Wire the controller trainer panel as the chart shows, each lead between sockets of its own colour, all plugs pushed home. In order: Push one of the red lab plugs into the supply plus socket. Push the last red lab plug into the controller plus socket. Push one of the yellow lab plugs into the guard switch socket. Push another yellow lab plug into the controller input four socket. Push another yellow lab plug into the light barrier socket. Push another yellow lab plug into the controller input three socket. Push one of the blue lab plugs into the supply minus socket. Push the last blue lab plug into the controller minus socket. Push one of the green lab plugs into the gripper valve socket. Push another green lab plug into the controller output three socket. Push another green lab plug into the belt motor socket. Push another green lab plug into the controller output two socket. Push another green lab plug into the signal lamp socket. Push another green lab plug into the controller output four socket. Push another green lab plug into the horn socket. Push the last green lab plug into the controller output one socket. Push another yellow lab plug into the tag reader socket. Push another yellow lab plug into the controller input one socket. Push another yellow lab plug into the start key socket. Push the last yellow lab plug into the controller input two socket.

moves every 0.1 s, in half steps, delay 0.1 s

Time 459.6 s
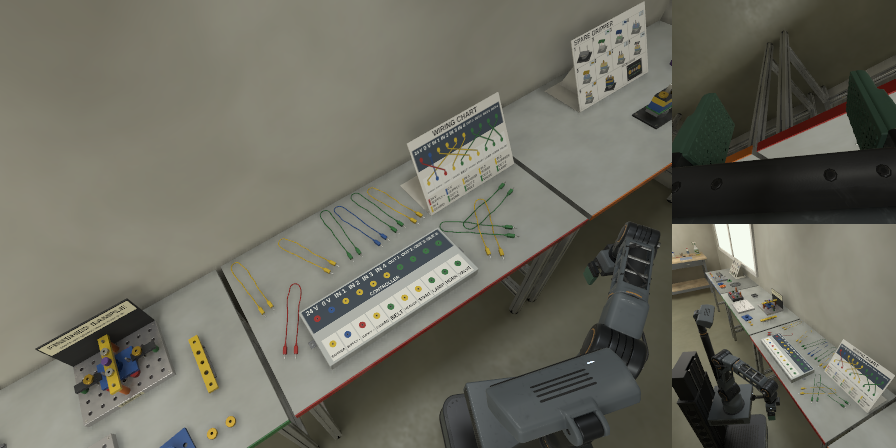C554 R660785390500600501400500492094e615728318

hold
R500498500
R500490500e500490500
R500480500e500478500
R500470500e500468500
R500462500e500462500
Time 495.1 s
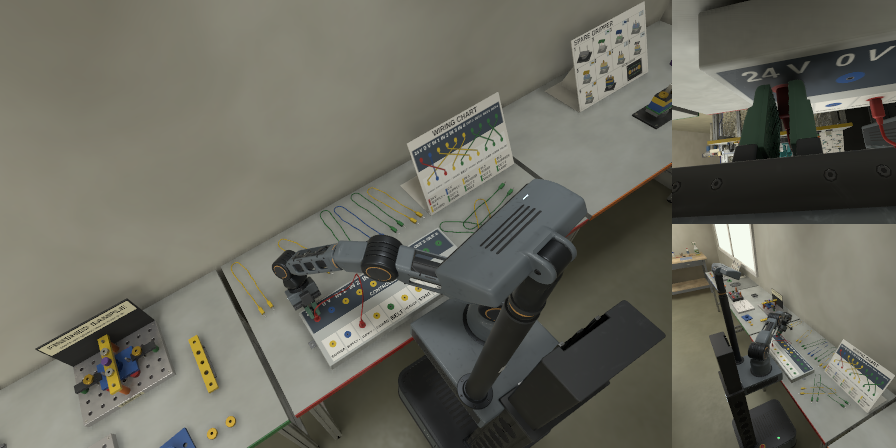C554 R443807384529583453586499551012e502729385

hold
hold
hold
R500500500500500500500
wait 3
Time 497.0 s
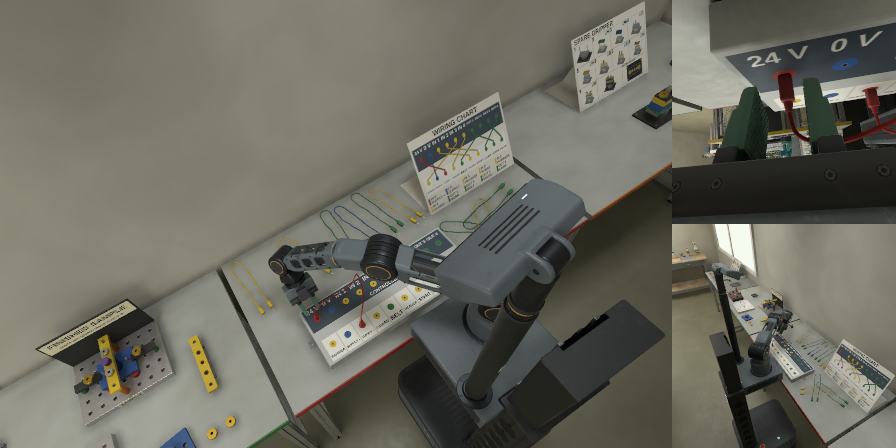C554 R441800387529584453586499551032e502729386

R510388490500502500528
R520408469
R518434470
R511466483
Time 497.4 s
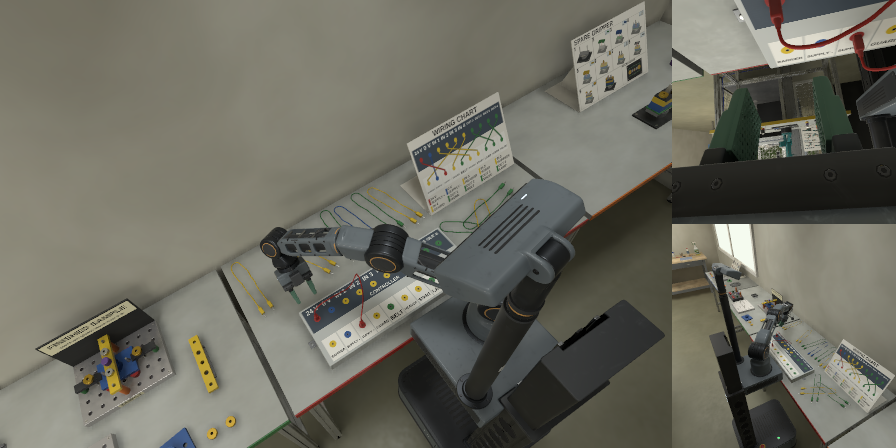C554 R442778386528584453586499551050e506716385

R505488493
hold
hold
hold
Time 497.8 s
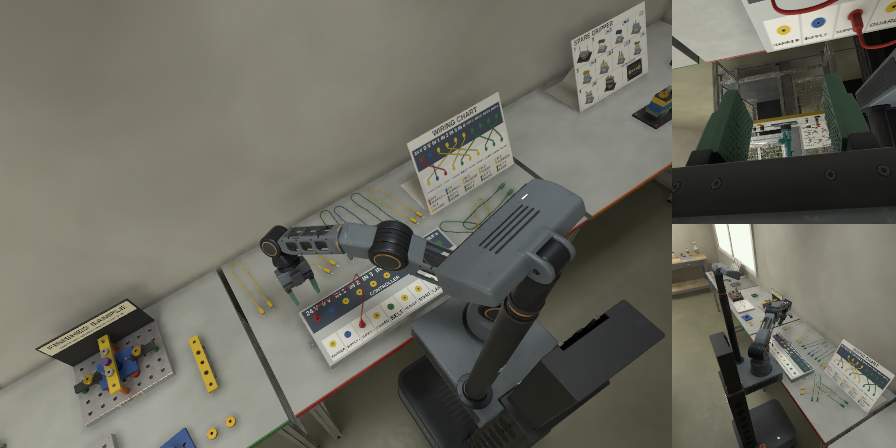C554 R443773384529584453586499551060e508712383

B504500500
B515500500
B530500500
B544500500
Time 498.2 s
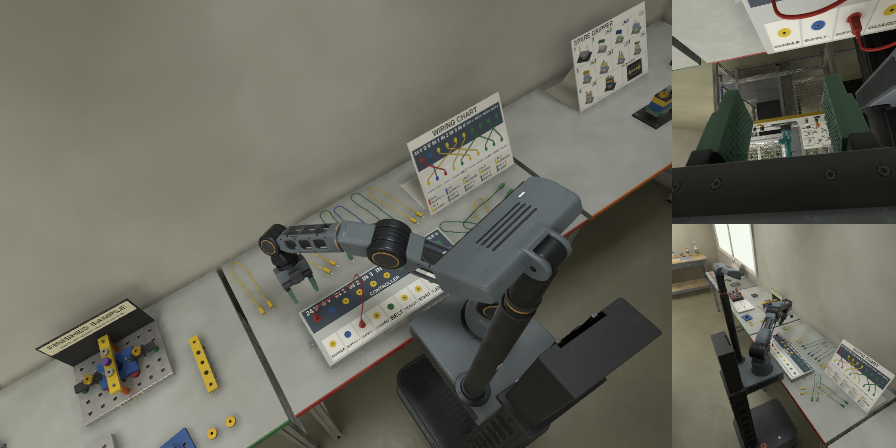C554 R442773387529584453586499551060e506712385

B554500500
B560500501
B561500501
B558500501
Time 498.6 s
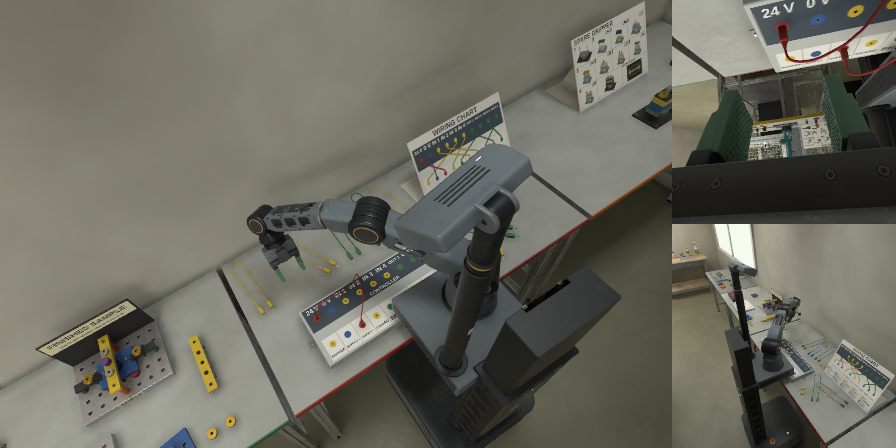C554 R430774407529584453586499551060e496712403

B551500500
B540500500
B525500500
B511500500
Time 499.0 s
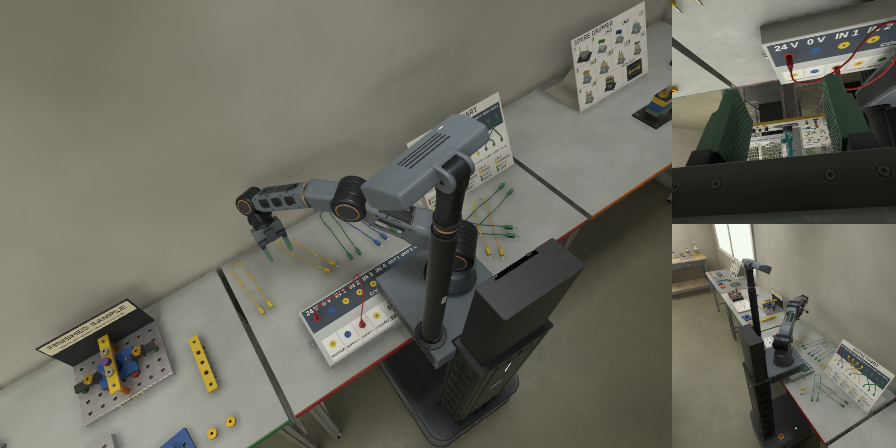C554 R420774424529583453586499551060e485712422

hold
hold
hold
hold
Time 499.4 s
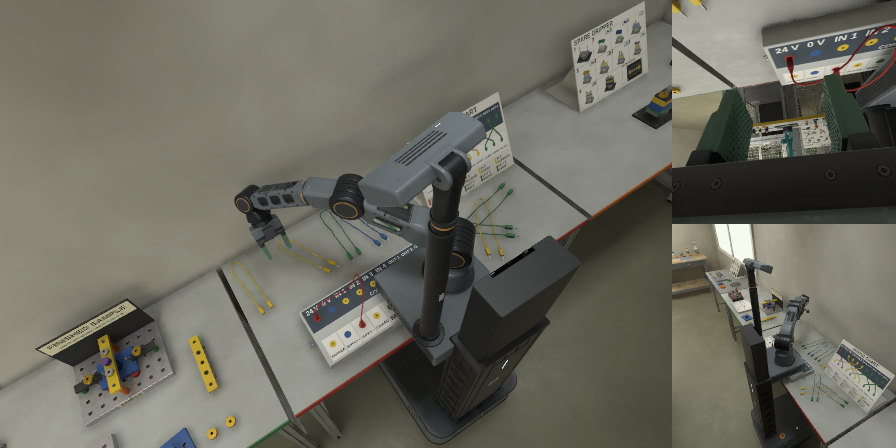C554 R419774425529584453586499551060e484712424

R502502502504504497500
R507504503507510493500
R513508505513520483500
R520512508521528475500
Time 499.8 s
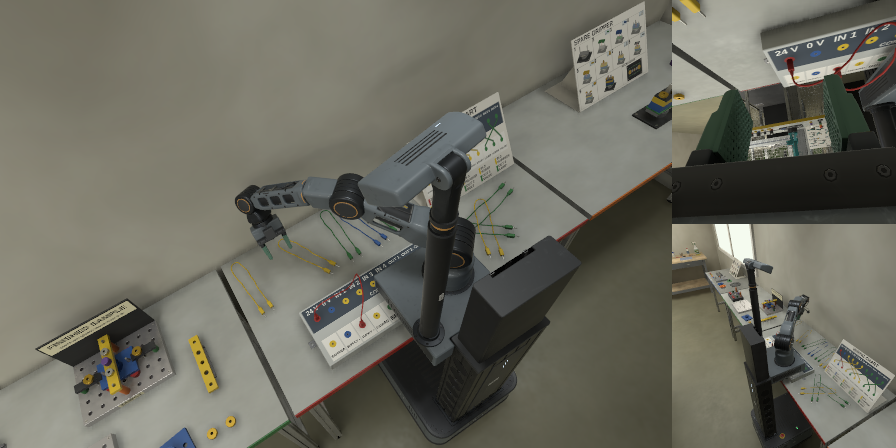C554 R420774425530584455588494547060e484712424

R524516509527534472500
R527516511530538469500
R527514513530540469500
R527514513530540469500
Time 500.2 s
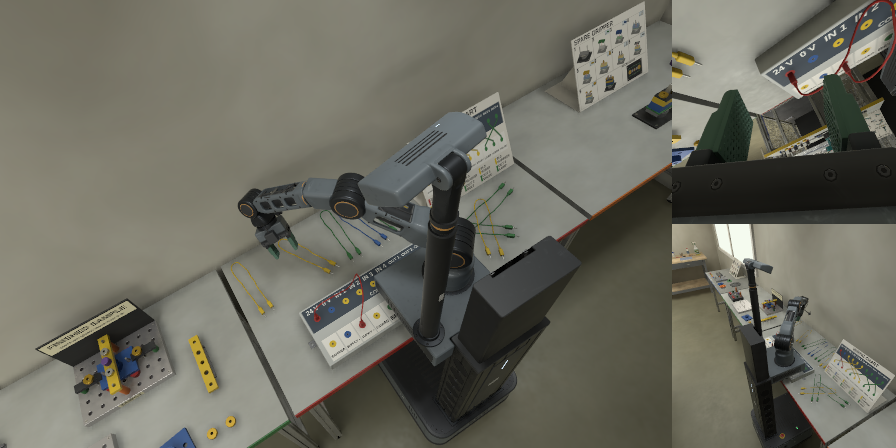C554 R425777427537585462593468519060e484710423

R527516511533540471500
R529516510532538469500
R529514510530538469500
R529516512530540469500
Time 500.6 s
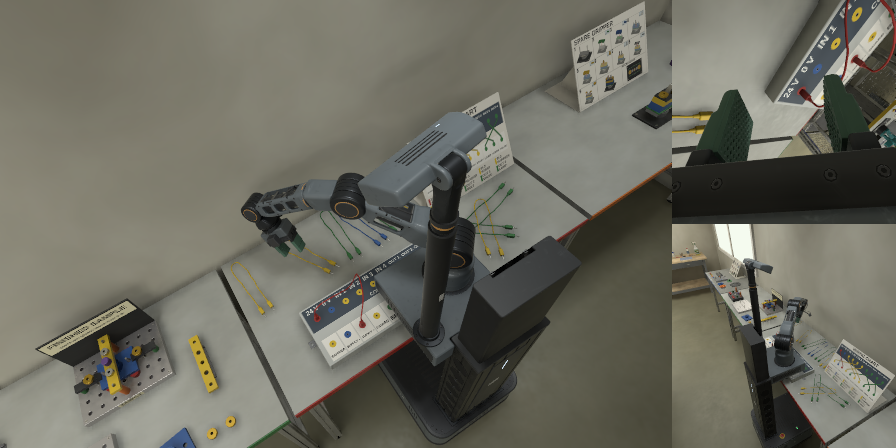C554 R431781429546583470584448484060e484710423

R527516513533540471500
R527514511532540469500
R528512509530540469500
R529514510531540471500
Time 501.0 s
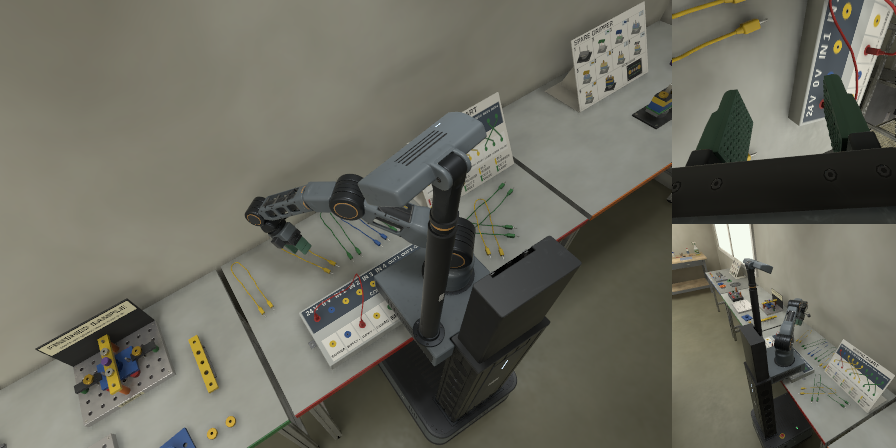C554 R437784432556579473561439449060e484711423

R528514509530540469500
R526514509530540469500
R526514509530538469500
R526514509530538469500
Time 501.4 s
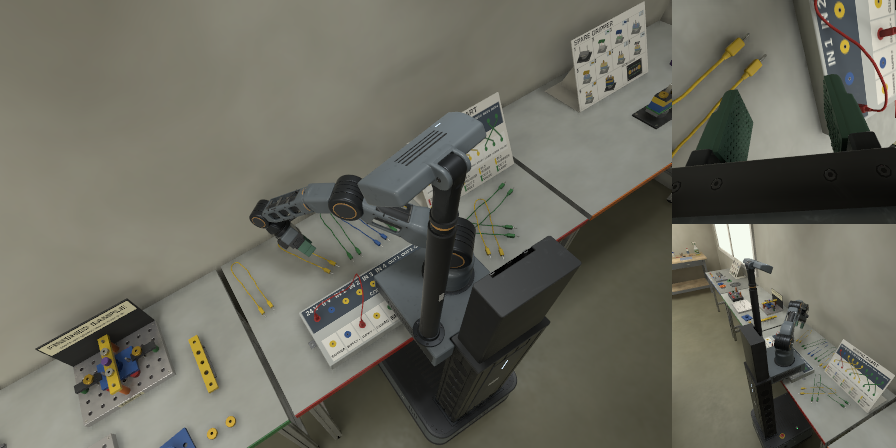C554 R443787434564571472528444422060e483714425

R526514509532540469500
R526512509533540471500
R528512507531540471500
R526514507530540469500
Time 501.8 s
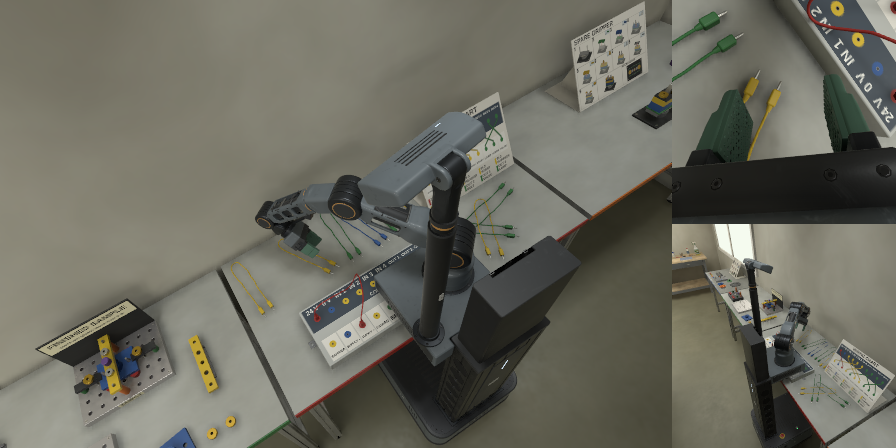C554 R448790435570563468493461408060e482716427

R524518507530540469500
R524520507530538469500
R524532505527534472500
R519546504524528477500
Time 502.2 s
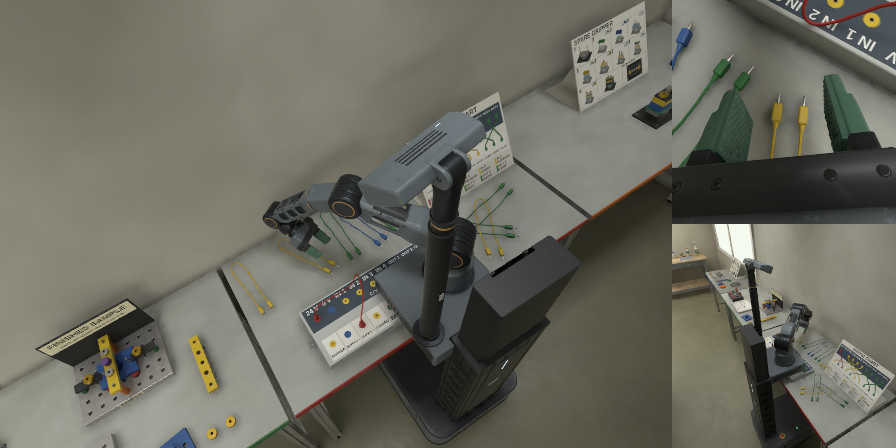C554 R453794437573555460460487409060e482719430

R513550503515520485500
R506544501509510492500
R504528499
R500510500500500500500
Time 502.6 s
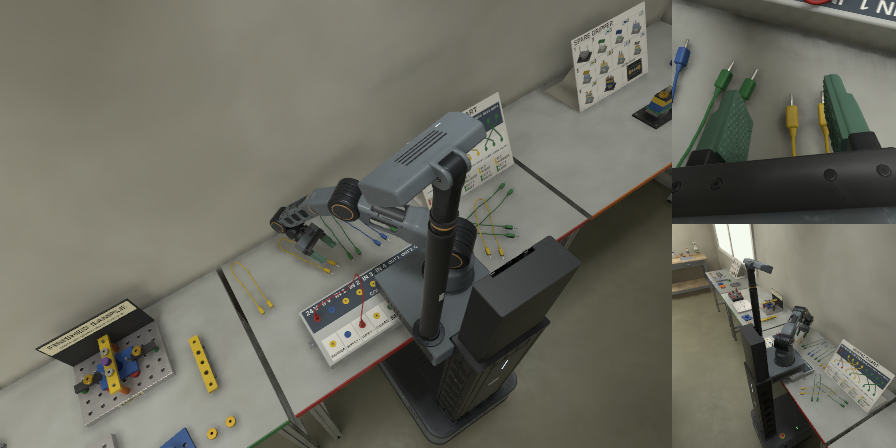C554 R456803437574552456449500414060e481726433

R500500500
hold
R500502500500500500461
R498512500500504500500
R498526502500506500500
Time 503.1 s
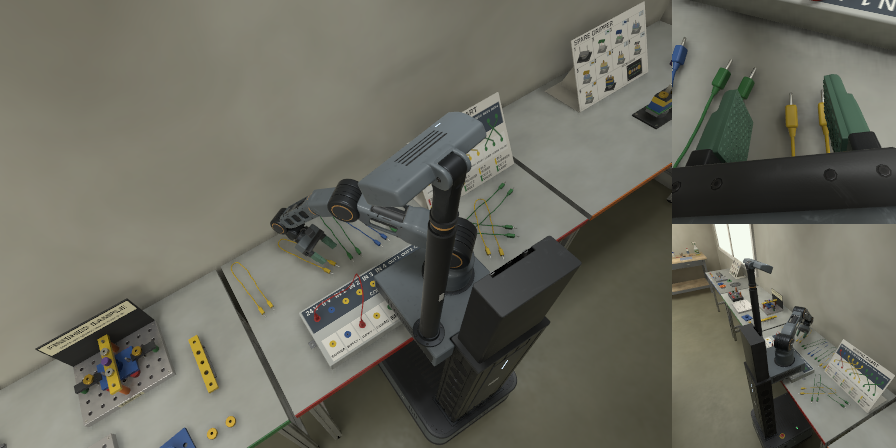C554 R456804437574552456449500414060e481727433

R498534502500508500500
R500534502500508500500
R500534502
R500532502
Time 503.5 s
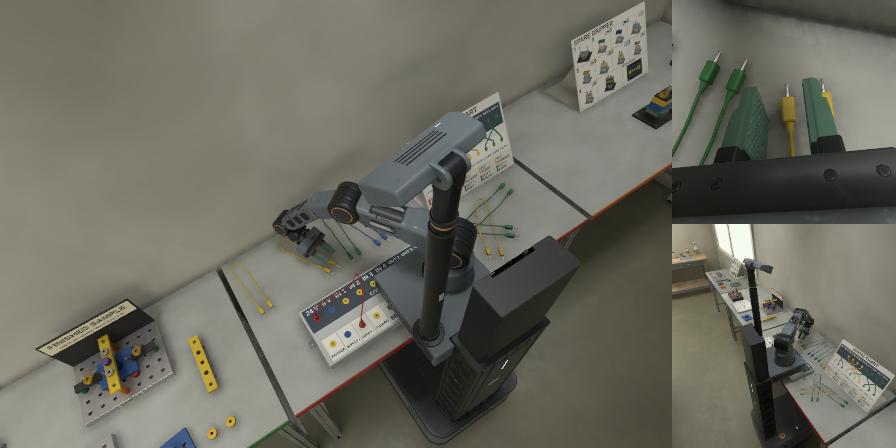C554 R455810438571551452444500417027e480732435

R500528500
R500520500
hold
R500502500
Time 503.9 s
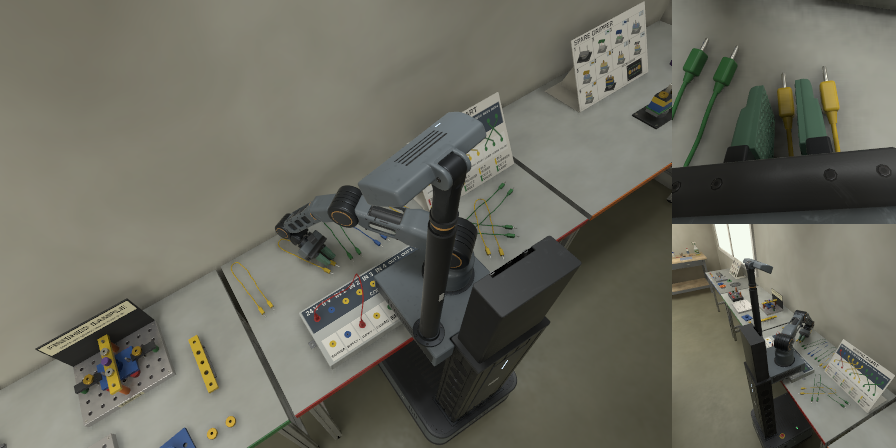C554 R455816438571551452444500417021e480737435

hold
hold
R500500500500500500479
hold
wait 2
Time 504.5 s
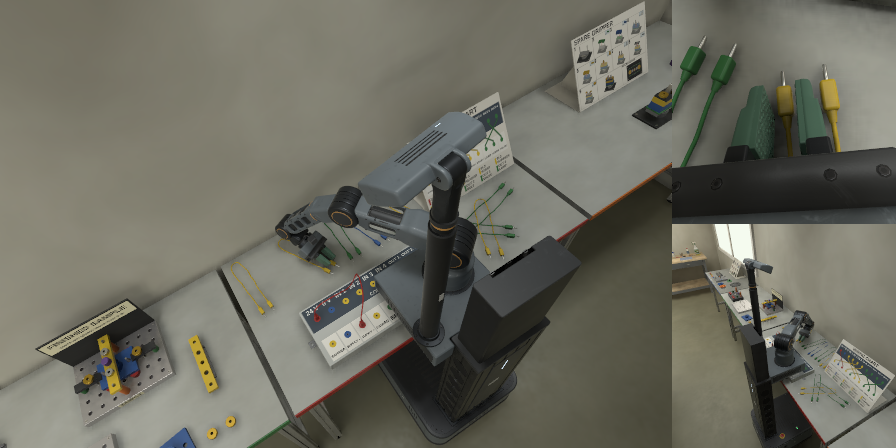C554 R455816438571552452444500417020e480737435

hold
hold
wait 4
R500486500
R500470500
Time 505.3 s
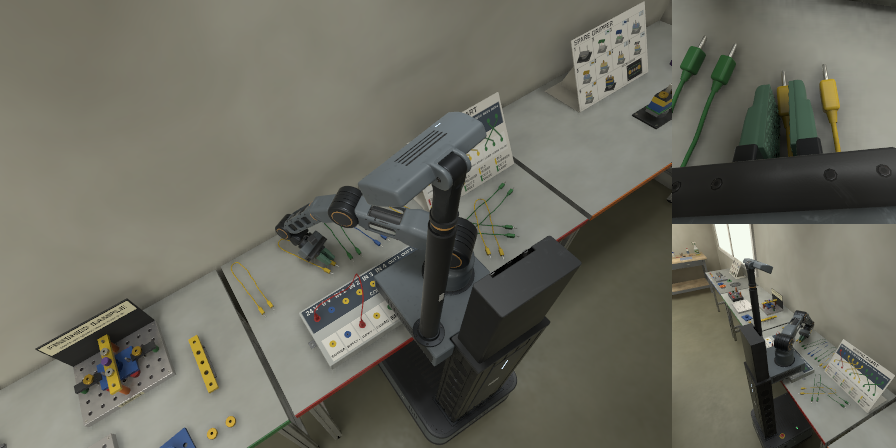C554 R455816438571551452444500417012e480737435

R500440500
R502414498
R503386495503500505500
R506368491504498509500
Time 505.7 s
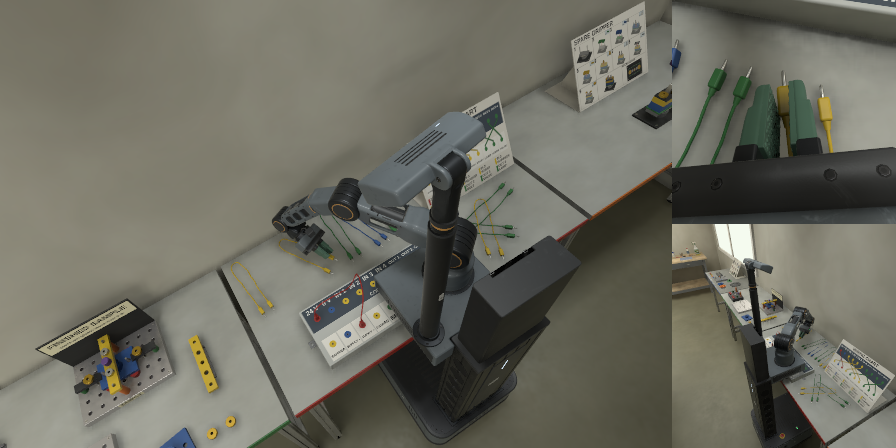C554 R456802437571552452444500417012e481728434

R509356484505496515500
R510354480508496519500
R512354477509496523500
R512356477509494525500
